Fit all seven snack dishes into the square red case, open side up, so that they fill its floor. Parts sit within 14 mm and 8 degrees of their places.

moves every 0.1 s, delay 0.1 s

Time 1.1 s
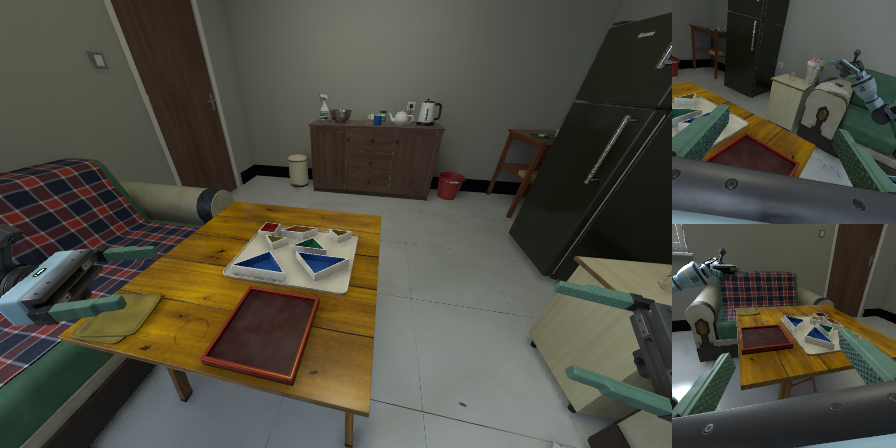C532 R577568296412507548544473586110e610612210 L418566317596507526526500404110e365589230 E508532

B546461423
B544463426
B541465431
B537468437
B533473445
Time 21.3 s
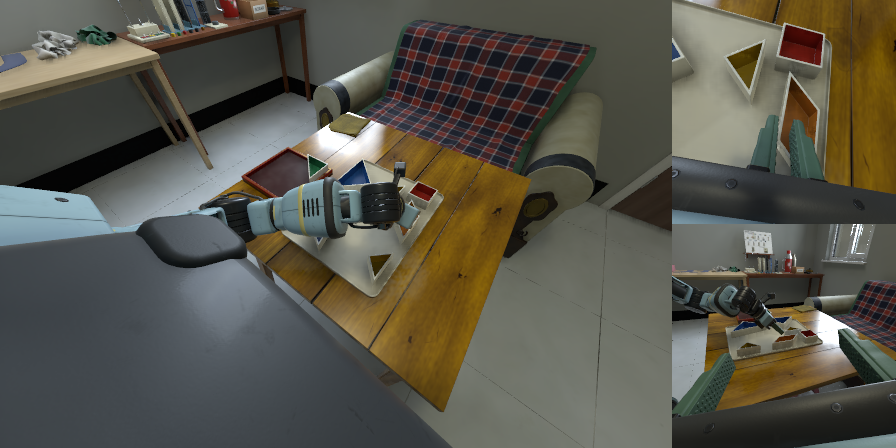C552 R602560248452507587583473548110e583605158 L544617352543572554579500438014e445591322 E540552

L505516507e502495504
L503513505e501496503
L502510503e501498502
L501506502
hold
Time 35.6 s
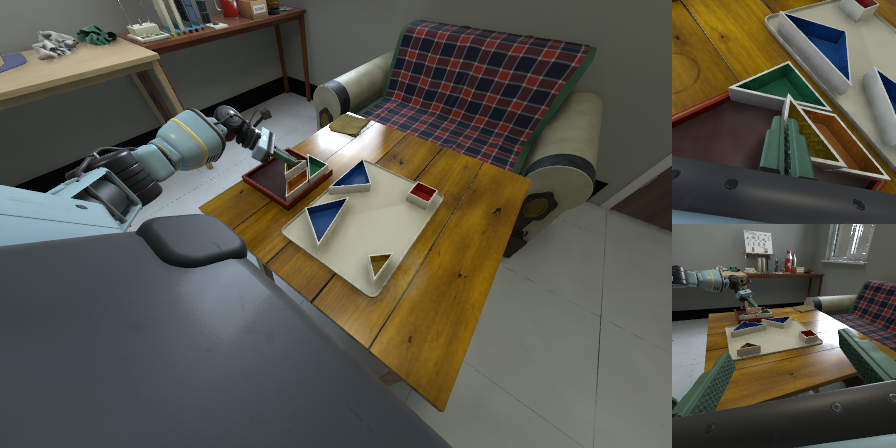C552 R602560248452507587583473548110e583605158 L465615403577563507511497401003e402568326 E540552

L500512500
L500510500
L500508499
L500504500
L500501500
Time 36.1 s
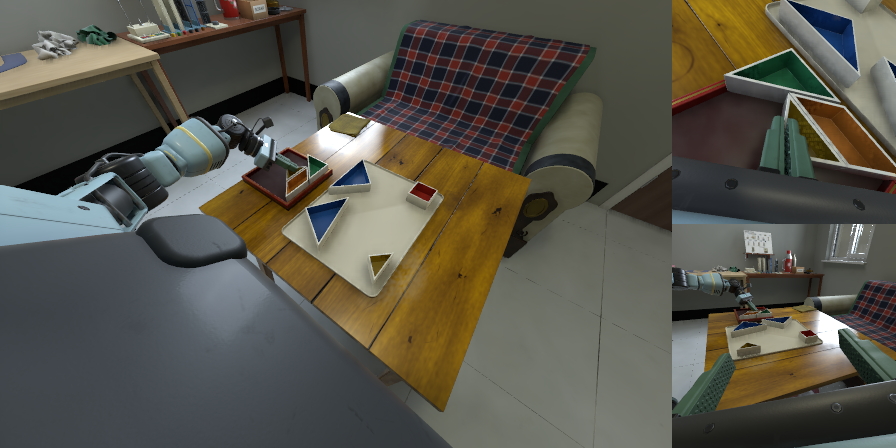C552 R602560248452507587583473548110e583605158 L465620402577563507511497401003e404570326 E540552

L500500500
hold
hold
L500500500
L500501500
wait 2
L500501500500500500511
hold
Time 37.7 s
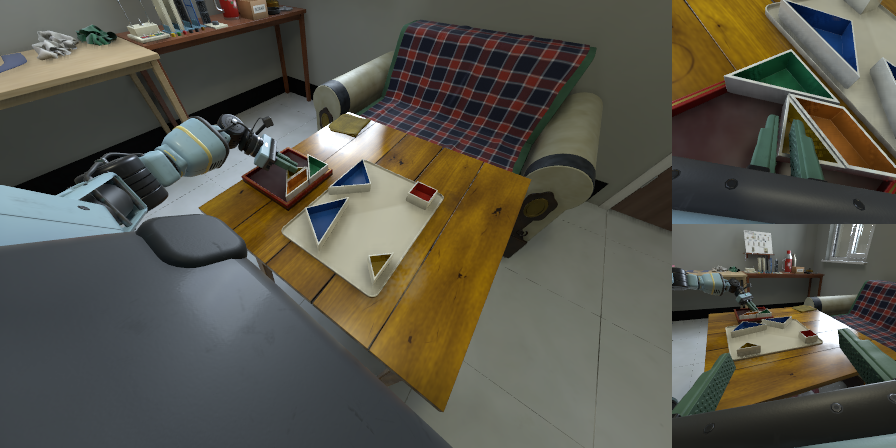C552 R602560248452507587583473548110e583605158 L466617402577563507511497401014e402569326 E540552

L519468495500496501500
L533477490500492501500
L545489487500488501500
L550499485500487502500
L551501485500487502500
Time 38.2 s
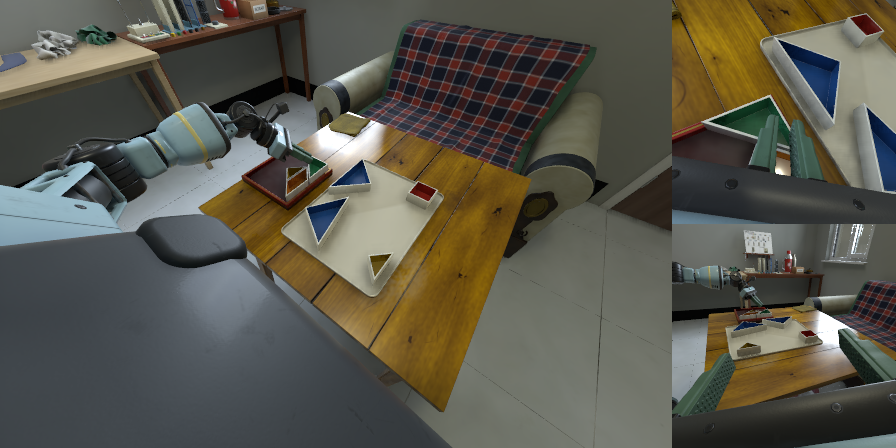C552 R602560247452507587583473548110e584604158 L484607397573566519527498404014e398563326 E540552

L551502485500486501500
L551502485499486501500
L551502485499486501500
L550502486500486502500
L549502486500486502500
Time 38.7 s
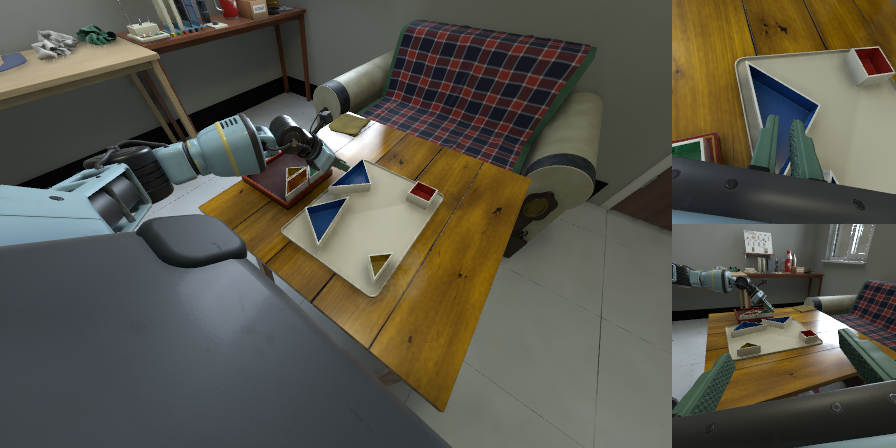C552 R602560247452507587583473548110e584604158 L512609389564568536550499413014e411569330 E540552

L549502486499486501500
L549502485499485501500
L549502485499485502500
L548503485499486502500
L546502486499487502500e555508496
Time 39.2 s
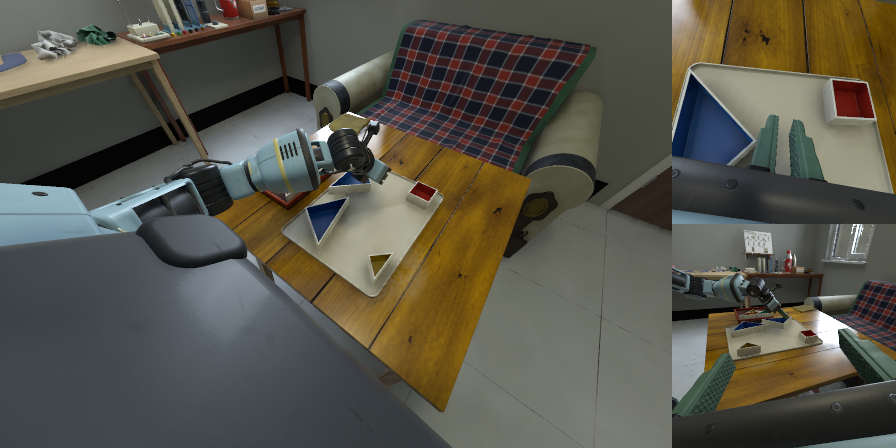C552 R602560247452507587583473548110e584604158 L539610381550571549571499429014e438579331 E540552

L541502487499490501500e548503495
L534501489500493501500
L523502492
L515501494500499500500
hold
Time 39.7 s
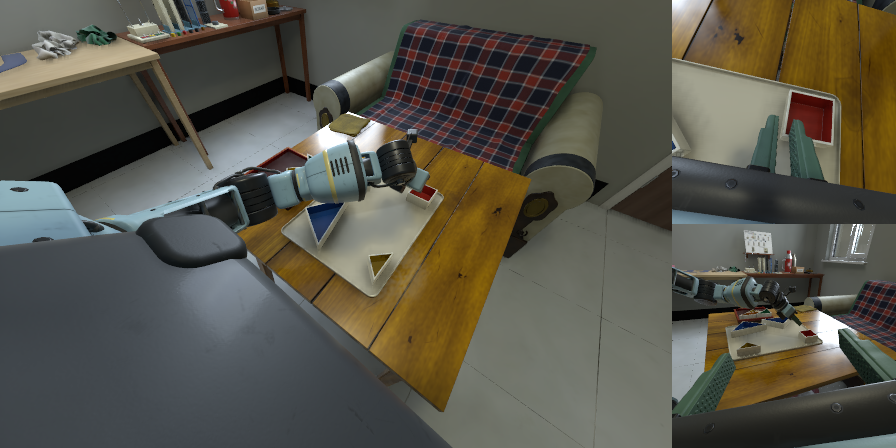C552 R602560247452507587583473548110e584605158 L555611375543572554578500438014e457580328 E540552

L502500499
hold
hold
L504505505
L507510510
L509514513
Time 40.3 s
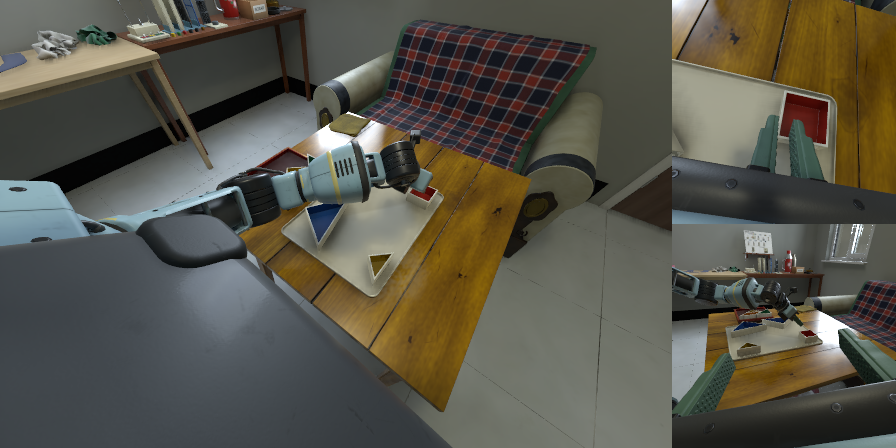C552 R602560247452507587583473548110e584605158 L557612377543572554578500438014e459580327 E540552

L510516513
L508517510
L506516507500500500500
L504514505
L503510503
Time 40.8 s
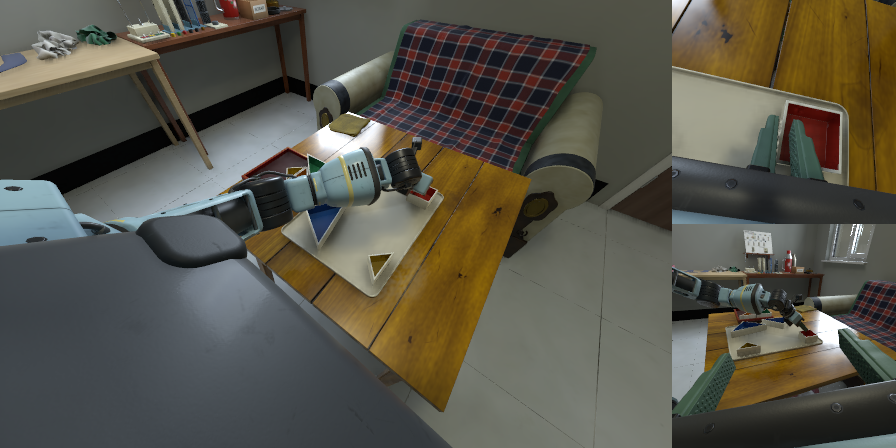C552 R602560247452507587583473548110e584605158 L560621382543572554578500438014e465581325 E540552

L501505501
L500502500
hold
hold
L500500500500500500487
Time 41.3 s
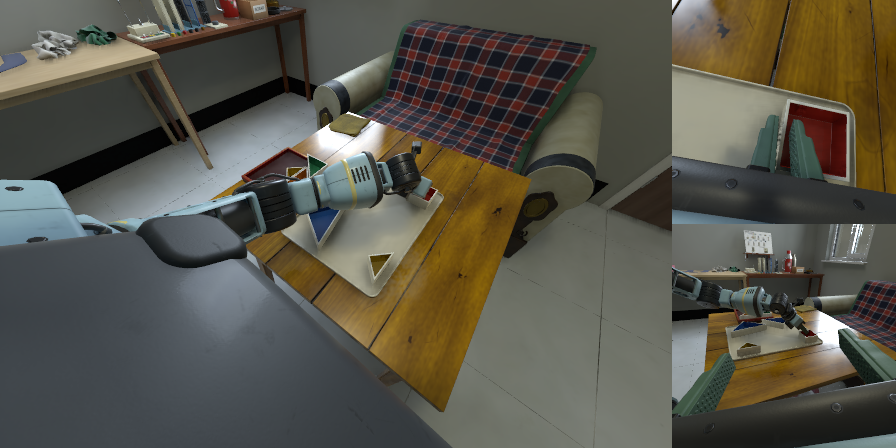C552 R602560247452507587583473548110e584605158 L561623383543572554578500438014e466581325 E540552

hold
hold
hold
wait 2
L500492500
L498483501
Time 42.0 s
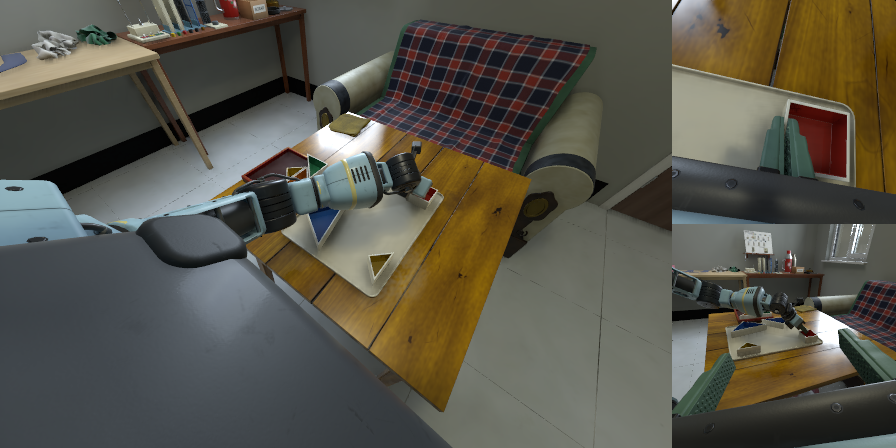C552 R602560247452507587583473548110e584605158 L561623383543572554578499438003e466581325 E540552

L492471503500498500500
L482465506500495500500
L469470510500492500500
L457481514500490500500
L450491516499489500500
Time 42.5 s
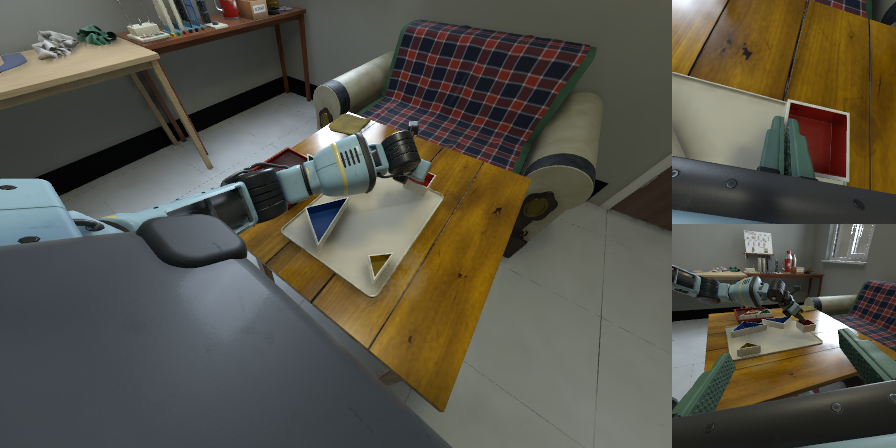C552 R602560247452507587583473548110e584605158 L551608386538572558583500445003e456577330 E540552

L447497516499488500500
L448499516500487500500
L448501516500487500500
L447500517500488500500
L447501516500488500500e465495501
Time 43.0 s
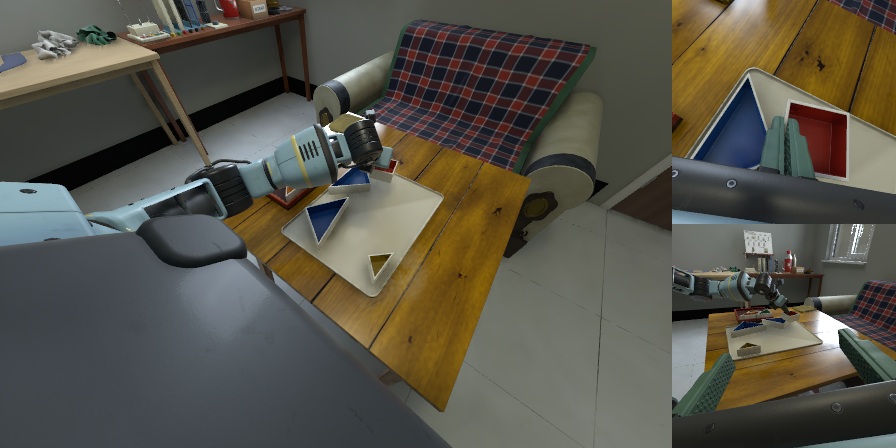C552 R602560247452507587583473548110e584605158 L522607394524573564594500465003e436578331 E540552

L448501515500488500500
L447501515500488500500
L447500516500488500500
L448500516500488500500
L448500515500488500500
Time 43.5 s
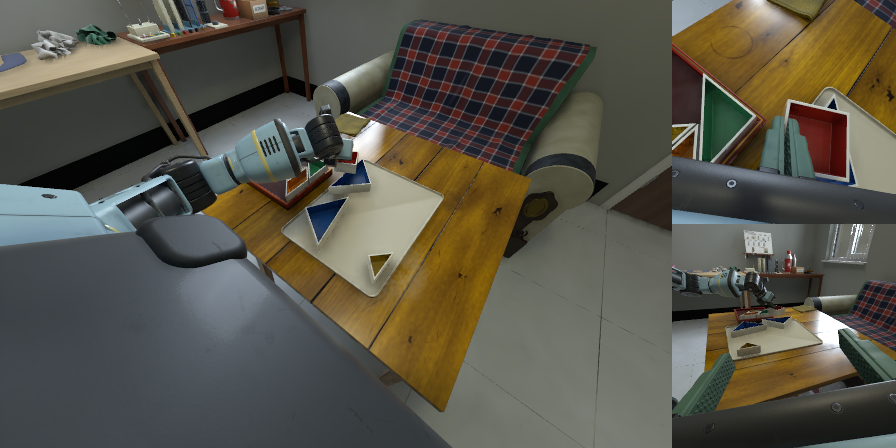C552 R602560247452507587583473548110e584605158 L494607403509572568599500487003e419574330 E540552

L448501515500488500500
L448501515500488500500
L450500514500489500500
L457500512500492500500
L466500510500495500500
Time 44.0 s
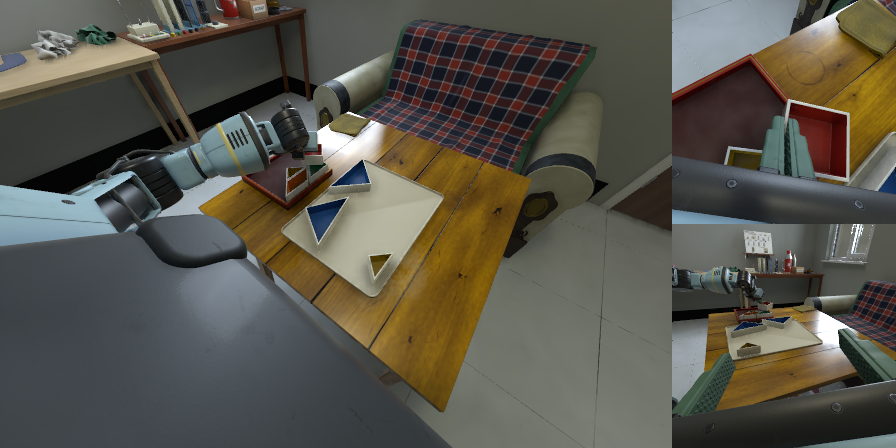C552 R602560247452507587583473548110e584604158 L466607411495572569600499508003e406570327 E540552

L476500507500497500500
L485499504e491491499
L493500502
hold
hold
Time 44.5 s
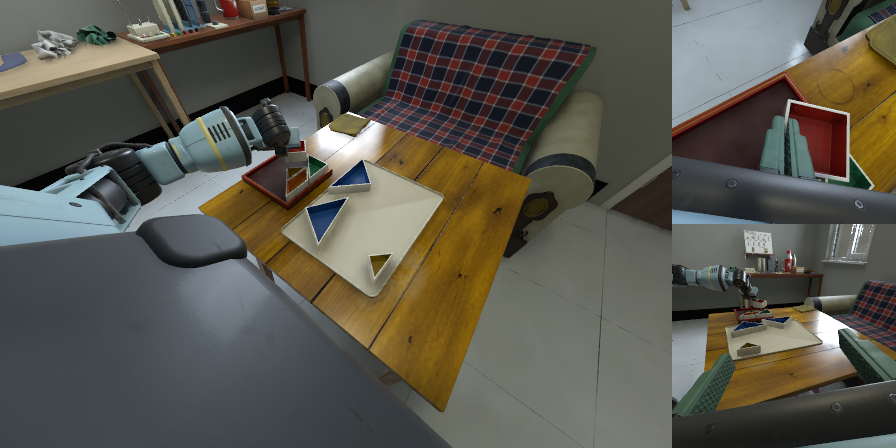C552 R602560247452507587583473548110e584605158 L457607413492572569599499512003e402566327 E540552

hold
L500505499
L499509498499501499500
L499512498
L499510499
L501511499
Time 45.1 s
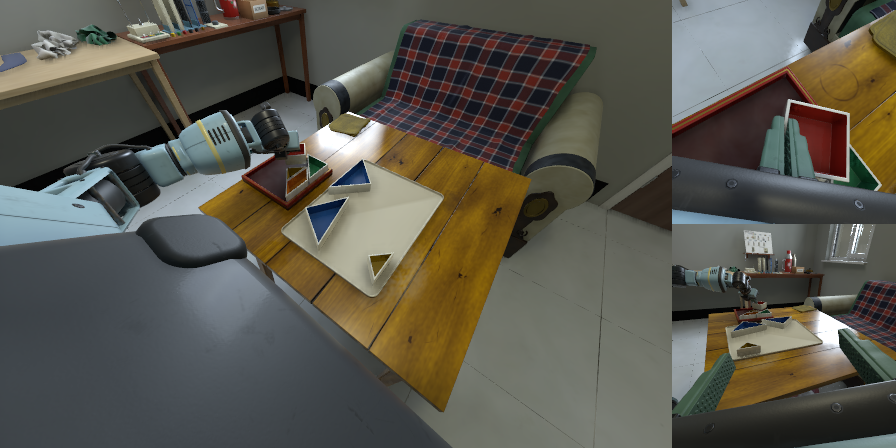C552 R602560247452507587583473548110e584605158 L456611413493573568599499511003e401567326 E540552

L502510499
L502510499
L501510499
L501511499
L501511499
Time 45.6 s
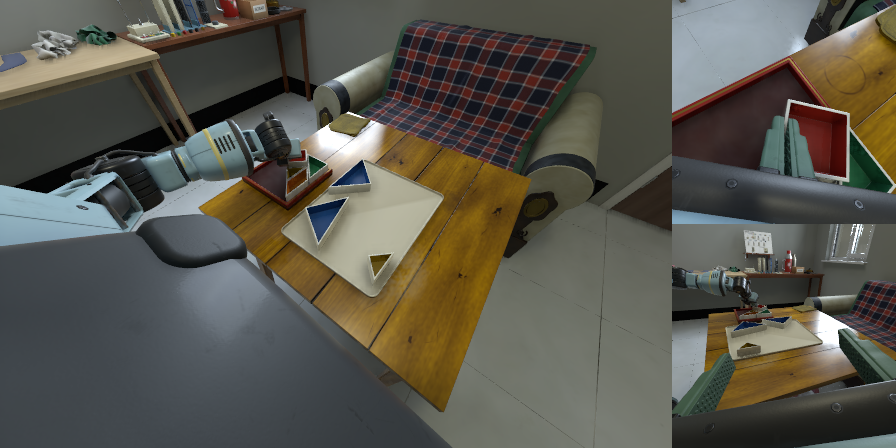C552 R602560247452507587583473548110e584605158 L457617412493573568599499511003e403570325 E540552

L500509499
L500507499
L500504499
hold
hold
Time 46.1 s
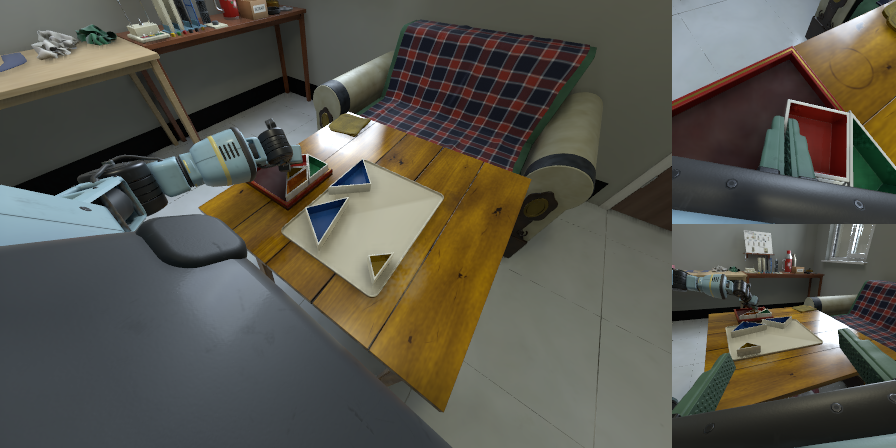C552 R602560247452507587583473548110e584605158 L457621412493573568599499511003e403571325 E540552

L500500499500500500511
hold
hold
hold
hold
hold
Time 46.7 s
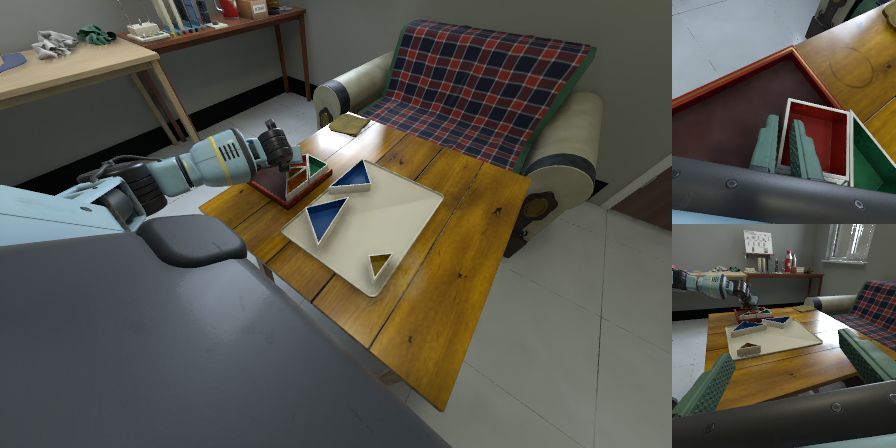C552 R602560247452507587583473548110e584605158 L457621412493573568599499511014e403571325 E540552

L500492501
L500483499
L503472491
L508468480500498500500
L513477466500497500500
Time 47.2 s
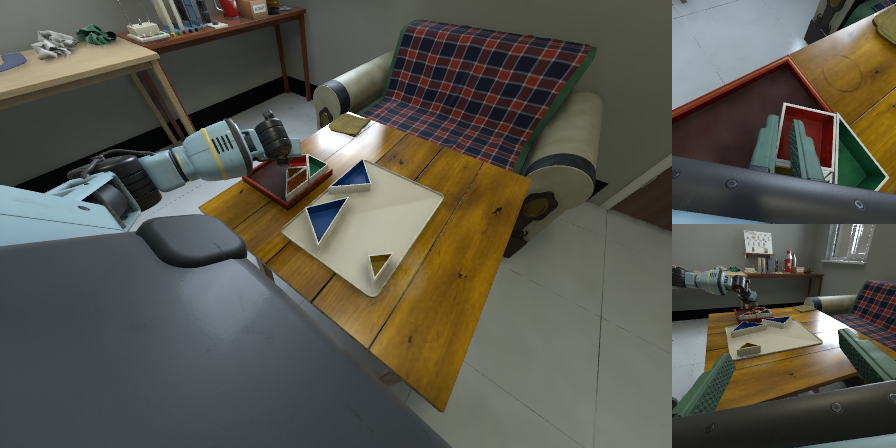C552 R602560247452507587583473548110e584605158 L459610408492573568599499512014e401568325 E540552

L517491454500496500500
L517500450500495501500
L518503449500495501500
L519504448500495500500e509512499
L519505448500495500500e513513500
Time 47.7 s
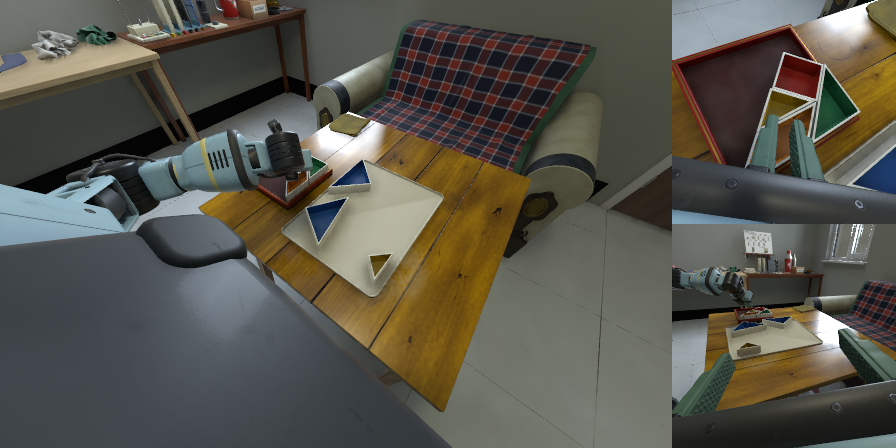C552 R602560247452507587583473548110e584605158 L468609382486572568598499520014e401571324 E540552

L519504448500495500500e517510504
L519505448499495500500e521505508
L519504449499495500500e525503510
L519504451500495500500e530497514
L515503462e528483518
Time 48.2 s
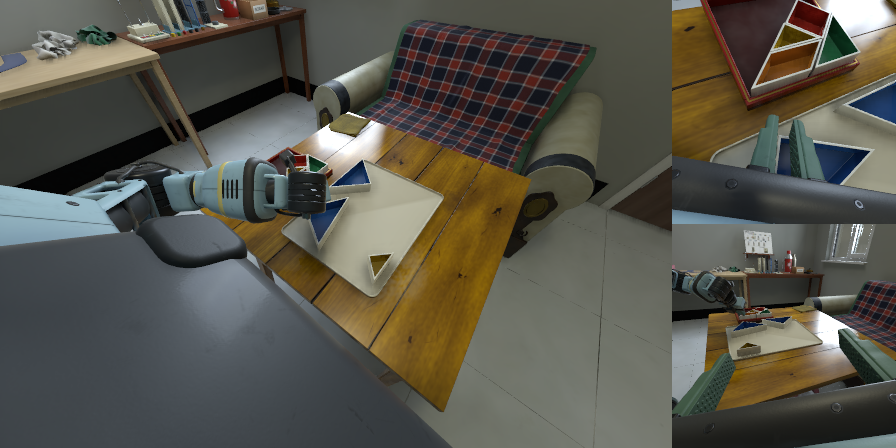C552 R602560248452507587583473548110e584605158 L478611354480572566596499529014e413574328 E540552

L511502474500498501500e525471521
L507502480499498501500e524468519
L506502482e521475514
L505501485499499500500e517483509
L503501491e511490505
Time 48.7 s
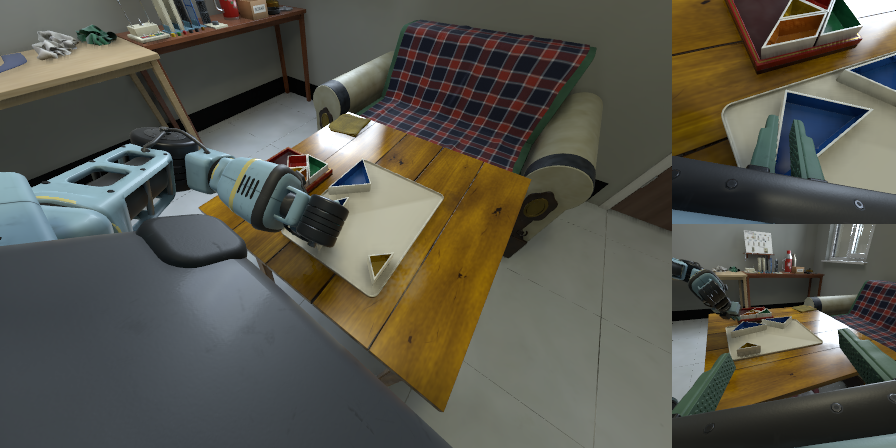C552 R602560248452507587583473548110e584605158 L482611343478572566595500532014e424560337 E540552

Le505495502
hold
hold
L498504506e498495501
L496509512e496490502
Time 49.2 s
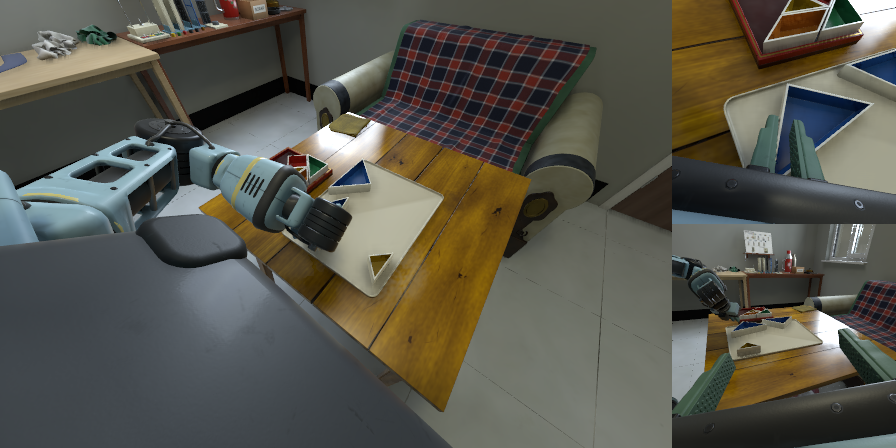C552 R602560247452507587583473548110e583605158 L482612343477572565595501532014e425558338 E540552

L495513515e496490501
L496516514e497492501
L497517511e499497500
L497516508
L498514504
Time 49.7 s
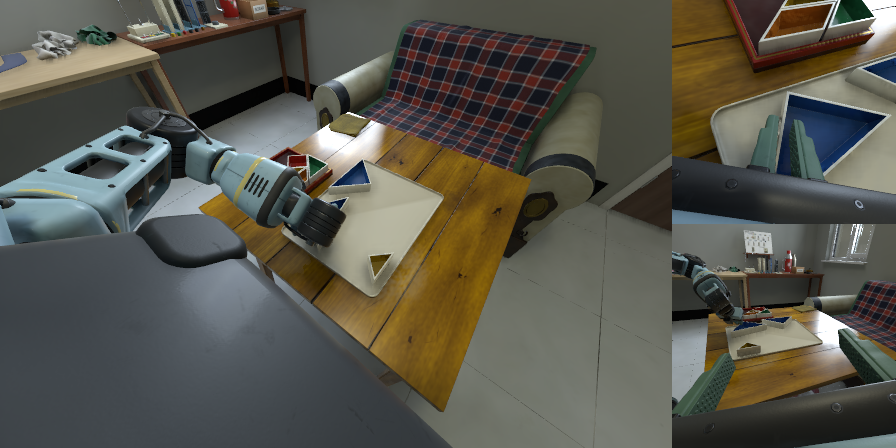C552 R602560248452507587583473548110e583605158 L480621349477572565595501532014e424556338 E540552

L499510503
L499505501
hold
L500500500
hold
L500500500500499500486
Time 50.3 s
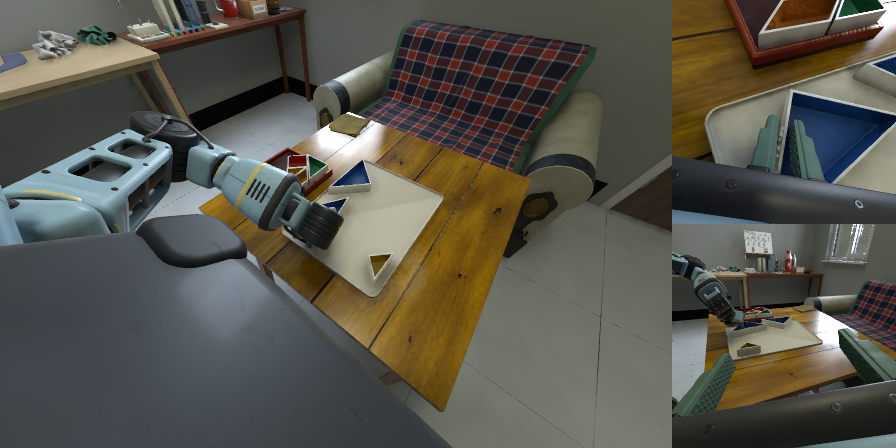C552 R602560248452507587583473548110e583605158 L479623350477572565595500532014e424557338 E540552

L500500500
hold
hold
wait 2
L500492500
L500483501499502501500
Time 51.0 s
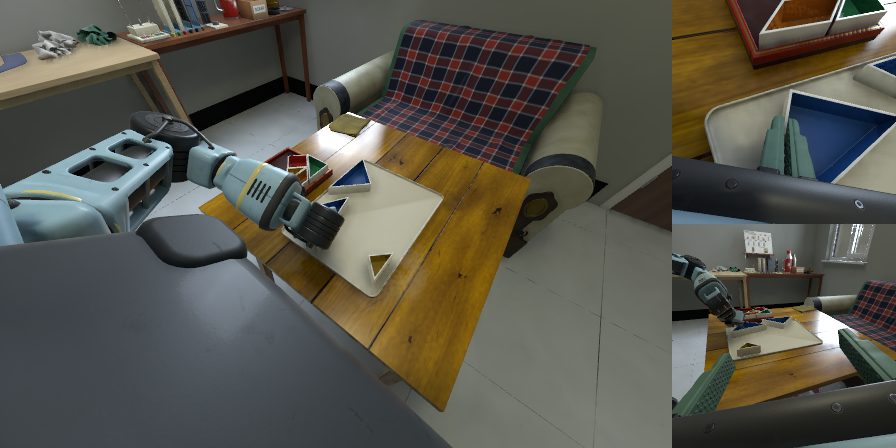C552 R602560248452507587583473548110e583605158 L479623350477572565594500533003e424557338 E540552

L498474506500507500500
L495470511501512499500
L493476514501516499500
L492484516500518500500
L492490518500519500500
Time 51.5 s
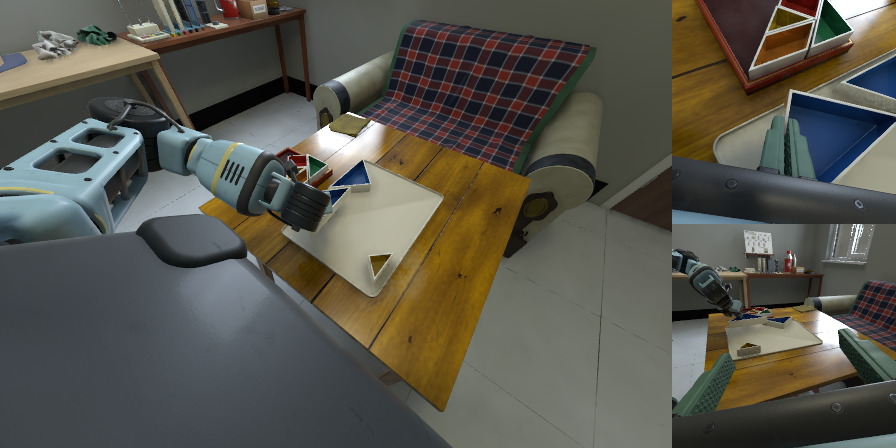C552 R602560247452507587583473548110e583605158 L477611355490573568599500513003e409548335 E540552

L491493519500519499500
L490495519501519499500
L490497519501519499500
L489499519500519500500
L489499518500518500500
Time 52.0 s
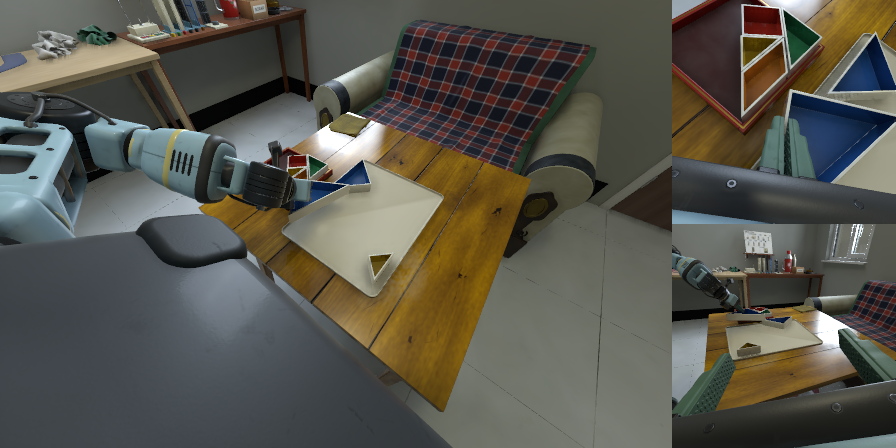C552 R602560247452507587583473548110e583605158 L472608365516573567597500478003e389543324 E540552

L490499518500518499500
L490500518500519499500
L489501517499519500500
L489501517499519500500
L490500516500519499500
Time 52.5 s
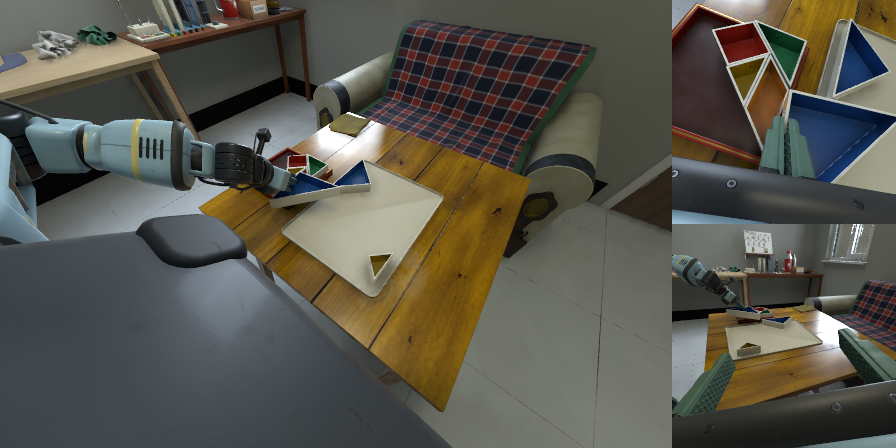C552 R602560248452507587583473548110e583605158 L466609375538573556584499446003e379541315 E540552

L490499516500518499500
L491499514500516500500
L491500513500514500500
L492500512500513500500
L492500512500514500500
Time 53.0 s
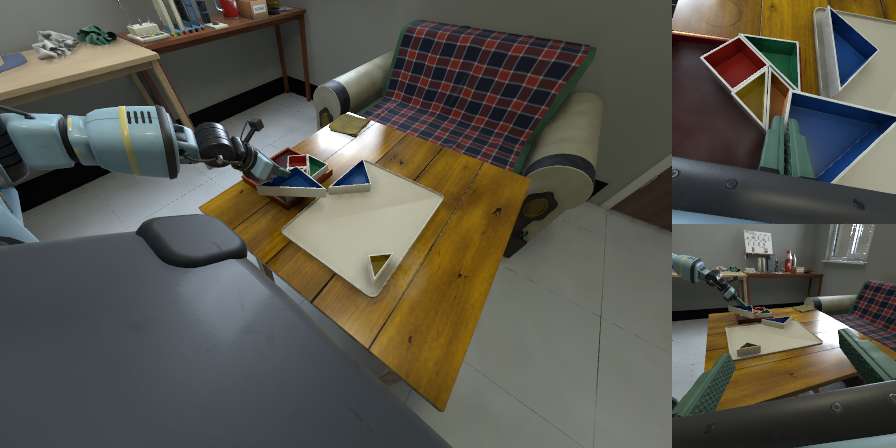C552 R602560248452507587583473548110e583605158 L461609383554573542564497423003e378540313 E540552

L492500512500514500500
L491501512500515500500
L490500513500517500500
L489500514499518500500
L489500515499518499500
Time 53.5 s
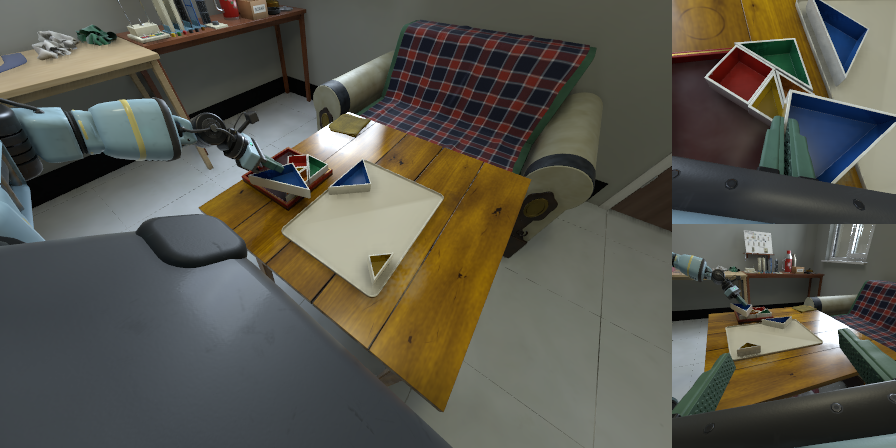C552 R602560248452507587583473548110e584605158 L456609390564573525540497408003e382541318 E540552

L488500516499518499500
L487500516500515500500e521503519
L488500516500511500500
L490499514500507500500
L492501510
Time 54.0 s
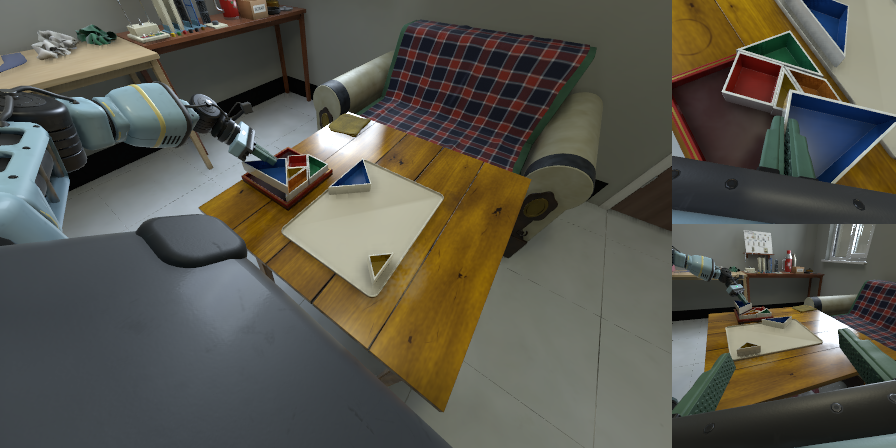C552 R602560247452507587583473548110e584605158 L449609399569572506513496401003e392543326 E540552

L496500505500501500500
hold
hold
L498504501501500500500
L496509501502500500500
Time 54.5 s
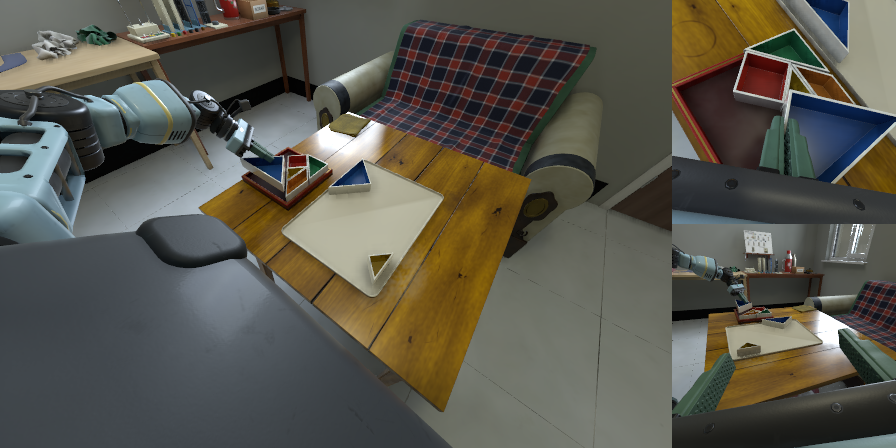C552 R602560247452507587583473548110e584605158 L448609401569572505511496401003e394544327 E540552

L498512501
L500512500
L502512500
L503512500
L502512500
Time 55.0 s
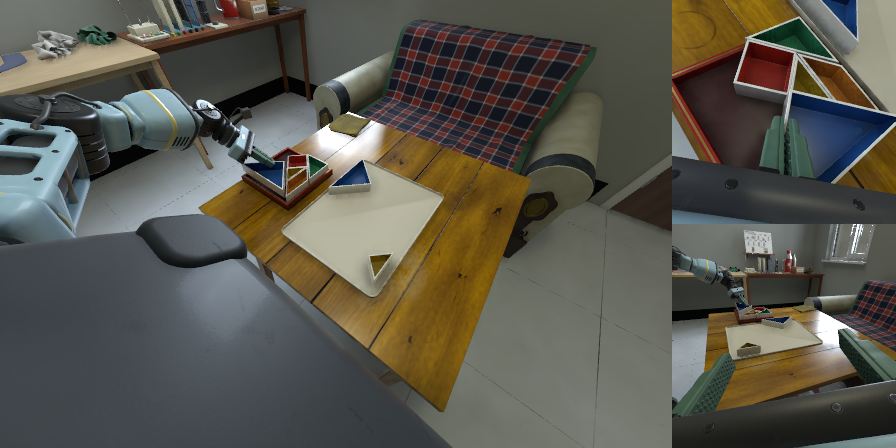C552 R602560247452507587583473548110e584605158 L448615401569572506511498401003e396547328 E540552

L500512499
L499510498
L499508498
L500504499
hold
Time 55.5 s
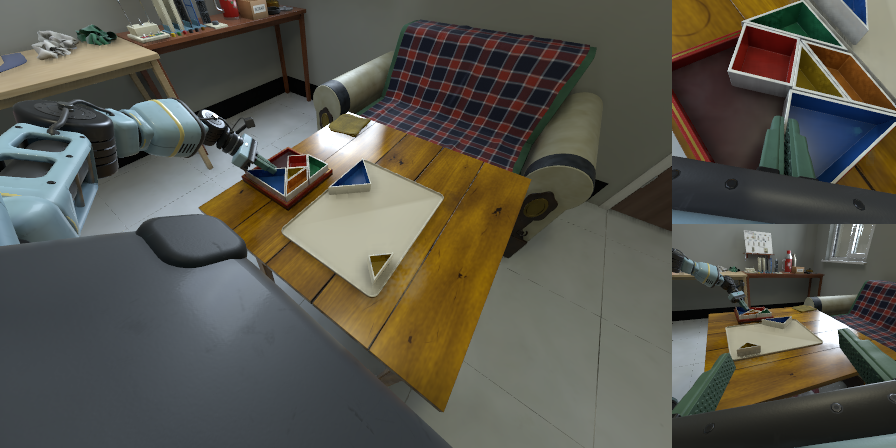C552 R602560248452507587583473548110e584605158 L448621401569572507511498401003e397549329 E540552

hold
L500502500500500501511
hold
hold
hold
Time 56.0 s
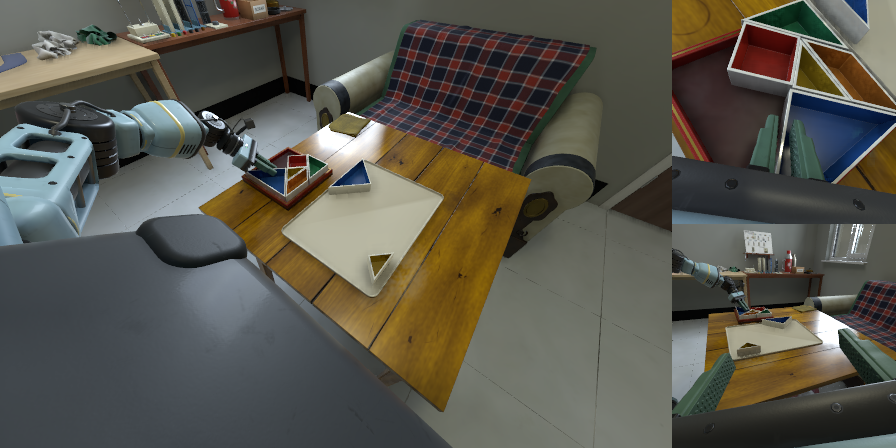C552 R602560247452507587583473548110e583605158 L448621401569572507512498401014e397549329 E540552

hold
hold
L500493500
L501484499
L505473493
L512467485500500499500
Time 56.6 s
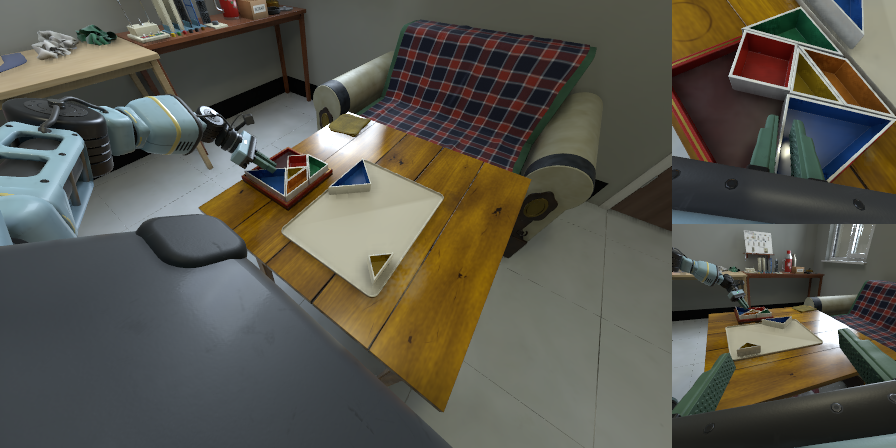C552 R602560247452507587583473548110e584605158 L449615399569572507512498401014e394545327 E540552

L522475474
L530487464500500498500
L533496459
L533500458500500498500
L534501458501500498500
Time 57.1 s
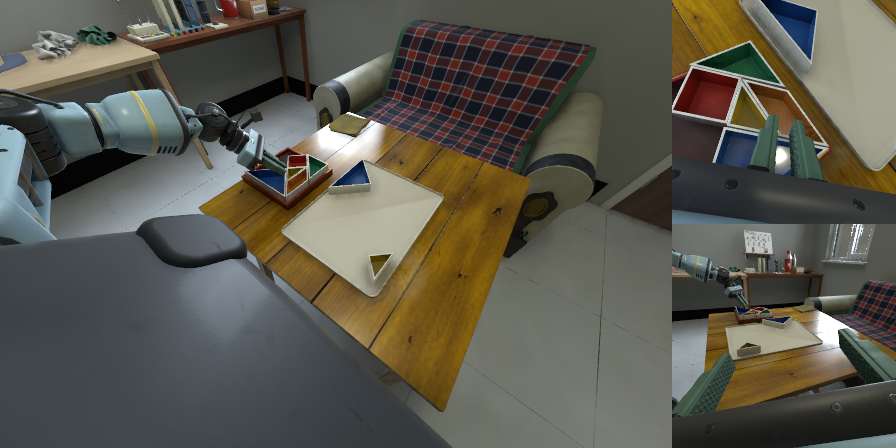C552 R602560248452507587583473548110e584605158 L464608381570571507512498401014e383541319 E540552

L534501458501500497500
L534501458
L534502458500501498500
L534501459500501498500
L533501459500500498500
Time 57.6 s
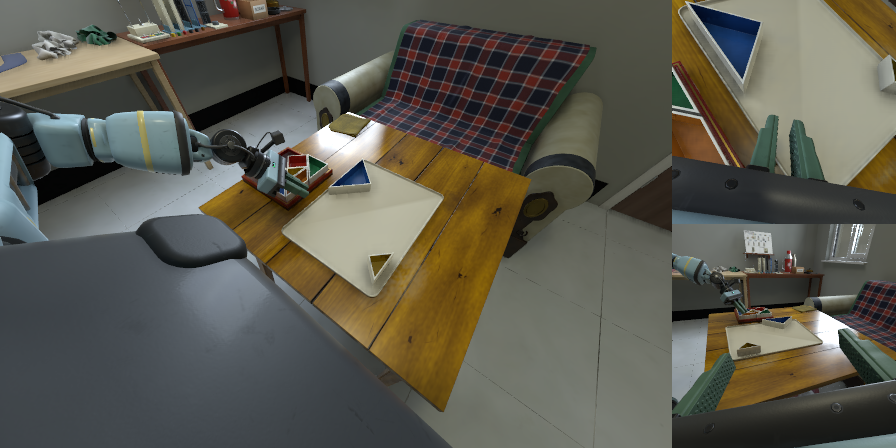C552 R602560248452507587583473548110e584605158 L482609358573568508511499401014e382542317 E540552

L532501460500500498500
L531501462500500498500
L529501465500500498500
L528501466500500498500
L528502466500500498500
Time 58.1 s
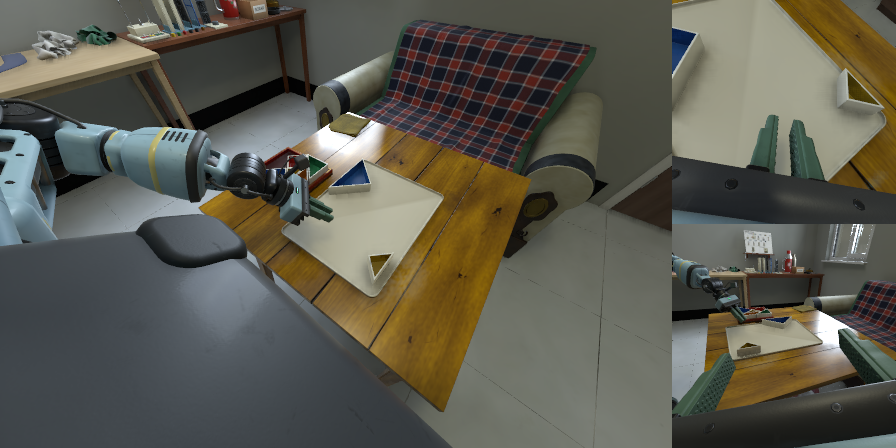C552 R602560248452507587583473548110e584605158 L499609338575566508511499401014e387545322 E540552

L530501464500500498500
L530501463500500498500
L526501468e523515513
L521500474501499499500e521513511
L514500482
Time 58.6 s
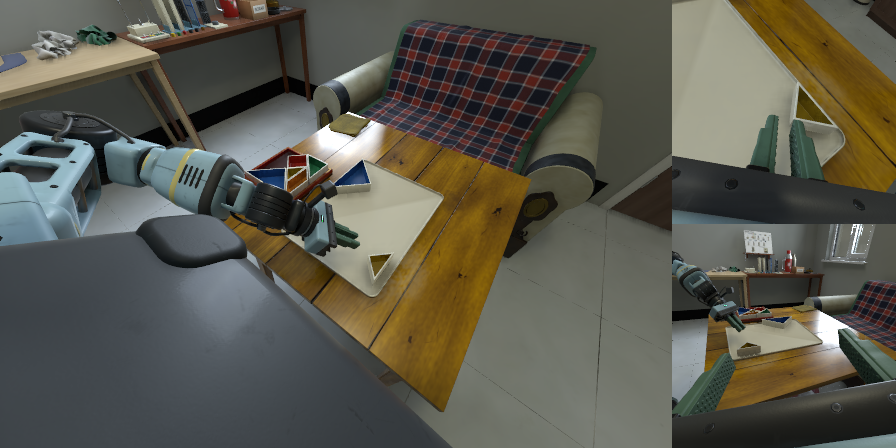C552 R602560247452507587583473548110e584605158 L513610320577564509512500401014e399553329 E540552

L508501489
L504500496
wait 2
L500500500
L501501500
L505504501
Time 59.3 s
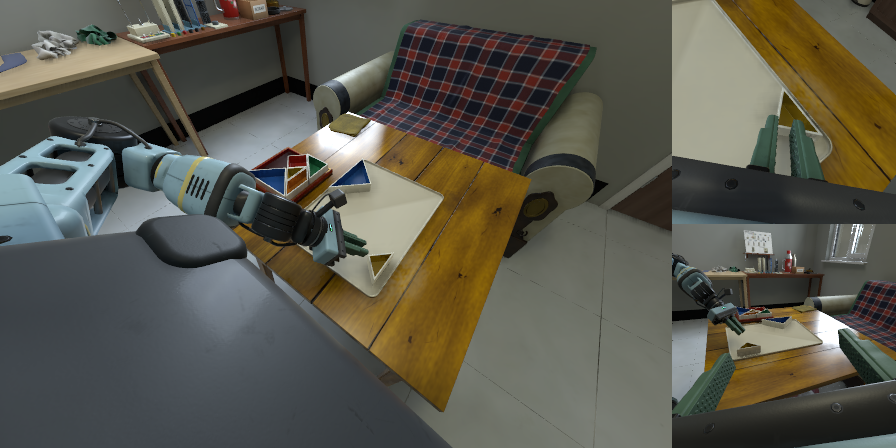C552 R602560247452507587583473548110e584605158 L515610318577564509512500401014e401555330 E540552

L510508502
L516512503
L517515504
L515514504499499500500
L512513503
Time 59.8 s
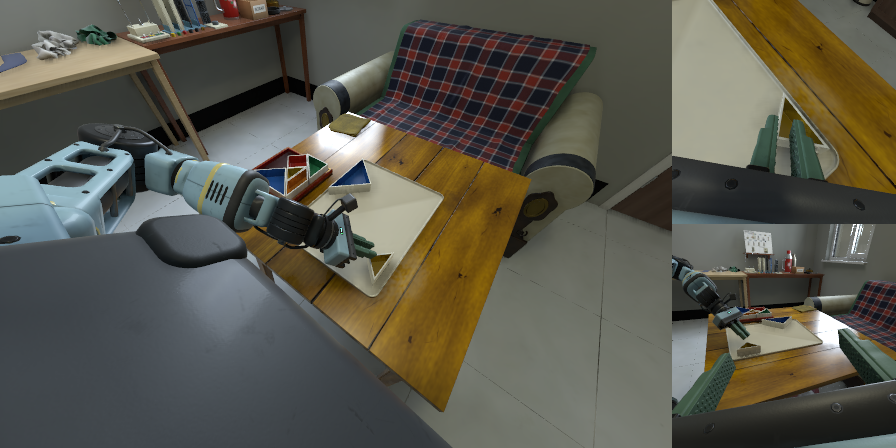C552 R602560247452507587583473548110e584605158 L522616319577564509512500401014e409560332 E540552

L509513501
L507513501
L504510501
L503507500e502509497
hold
